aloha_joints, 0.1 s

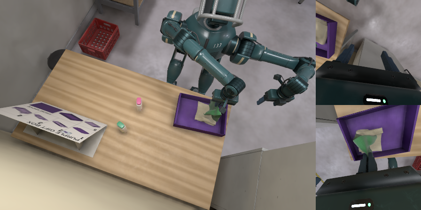R joints 131 -19 -115 55 -36 86 55, 422 151 997, 0 1 -100, 12 -99 -1, 3. L joints 147 83 -116 113 -71 115 -132, 324 404 994, 1 0 -100, -26 96 0, 80. Torso joints 248. Base. Camera 853 -87 1883, -34 -6 -94, -31 95 5
[2.568, 1.444, -2.019, 1.973, -1.237, 2.011, -2.297, 0.73, 2.289, -0.329, -2.009, 0.952, -0.632, 1.508, 0.965, 0.03, 0.248, 0.000, 0.000, 0.000]

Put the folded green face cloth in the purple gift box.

[2.568, 1.444, -2.019, 1.973, -1.237, 2.011, -2.297, 0.73, 2.285, -0.326, -2.016, 0.971, -0.634, 1.489, 0.990, 0.00, 0.248, 0.000, 0.000, 0.000]
